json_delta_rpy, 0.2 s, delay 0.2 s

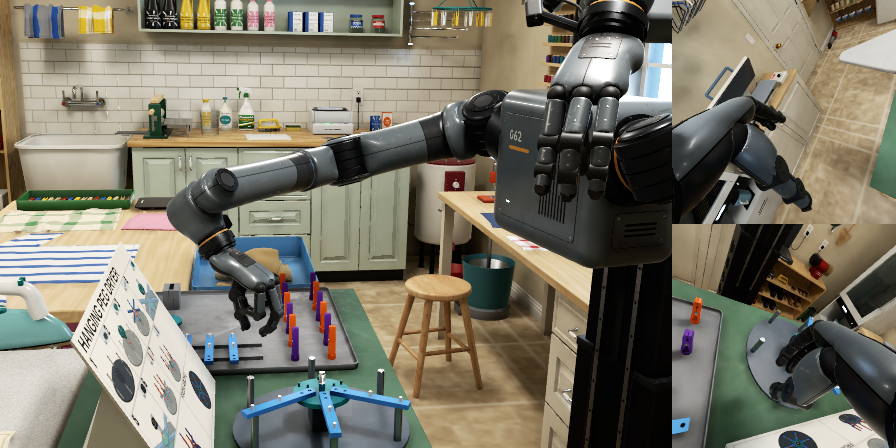R 544 -169 127, -1 2 -100, -74 67 2, 24, tips 17 27 123, 25 67 125, 6 67 124, -13 40 67. L 361 397 480, -1 0 -100, -73 -69 0, 96, tips 17 13 122, 29 -106 123, 6 -107 125, -18 -107 121. Base. Camera 808 1005 605, -31 -92 -24, -95 32 2

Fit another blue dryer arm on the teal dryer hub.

{"right": {"position": {"x": 1.0, "y": -42.5, "z": -10.5}, "rotation": {"roll": 0.3, "pitch": -0.3, "yaw": 7.5}, "grip": 0.24}}
